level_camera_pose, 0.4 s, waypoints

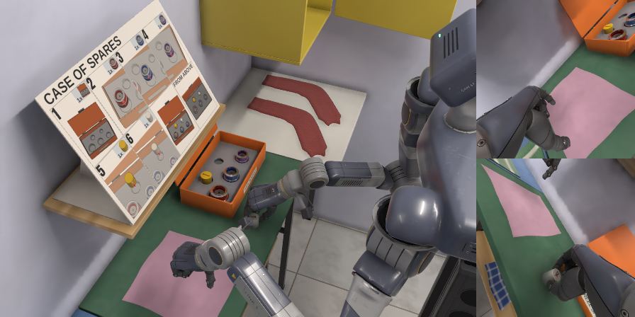R 60 1101 944, -19 97 15, -97 -17 -14, 10, tips 15 30 124, 16 67 125, 7 44 71, -10 40 63, -21 39 57. L -93 1016 695, 1 100 0, 80 0 -60, 49, tips 15 -3 125, 15 -90 125, 6 -43 74, -10 -40 66, -21 -39 60. Base. Camera 1132, 1 68 74, 100 -1 0
R515775486481597515403483486010t500500500i500500500m500500500r500500500l500500500 L477754424501600500580500440049t500500500i500500500m500500500r500500500l500500500 B500500500

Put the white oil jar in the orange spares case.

R515774486481597515403483486000t502520494i502481494m500500495r500500495l500501496 Lr500499499
